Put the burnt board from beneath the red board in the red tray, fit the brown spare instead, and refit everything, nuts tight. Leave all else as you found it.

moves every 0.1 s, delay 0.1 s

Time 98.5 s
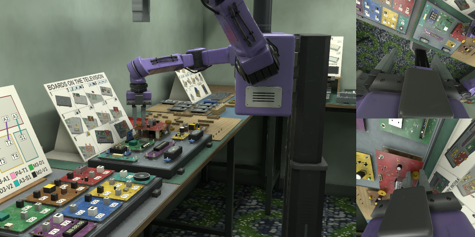C512 R463596675500600500403500477021e521536735 L474498584500600500512500599094e523474522

R501500496500417499500e501515497
R502500496500417499500e502514498
R502500497500417499500e502513498
R502500497500416499500
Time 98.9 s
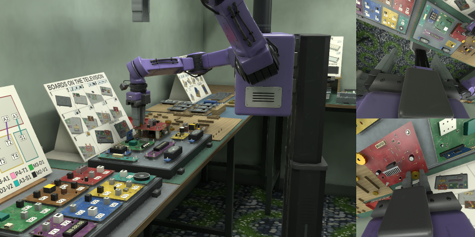C512 R462596674499600500457500410021e521540734 L474498584500600500512500599094e523474522

R502500497500416499500e502514497
R502500498500416499500
R502500498500422499500e502513497
R502500499500431499500
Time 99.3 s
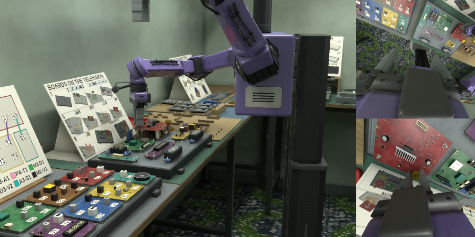C512 R462596674500600500544500410021e522544733 L474498583500600500512500599094e523474522

R502500499500448499500e502510498
R502500500500468499500
hold
hold
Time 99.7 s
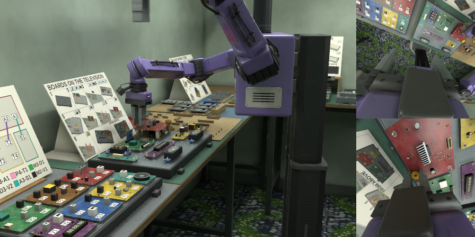C512 R463596674500600500584500446021e523547733 L474498583500600500512500599094e523474522

hold
hold
R502500500500500500512
hold
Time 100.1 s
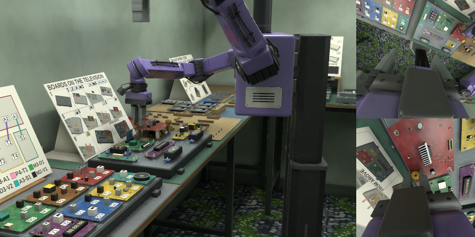C512 R463596674500600500586500449021e523548733 L474498583500600500512500599094e523474522

hold
hold
R500500500500503499500
R499500500500516499500
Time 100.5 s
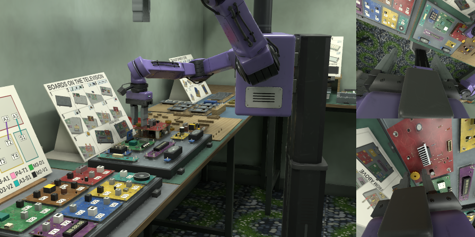C512 R463596674499600500586500449033e523548733 L475497583500600500512500599094e523474522

R500500500500533500500e498495500
R500500500500553500500
R500499500500568500500e499490503
R500499500500577500500
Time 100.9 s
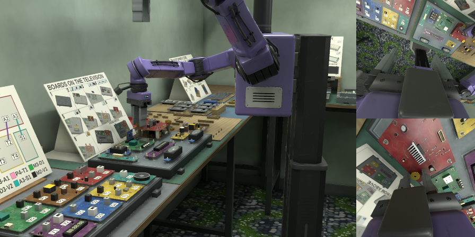C512 R463596674500600500562500422033e522546733 L475498583500600500512500599094e523474522

R500499500500581500500e498489502
R500500500500582500500
R500500500500583500500e498488502
R500500500500583500500
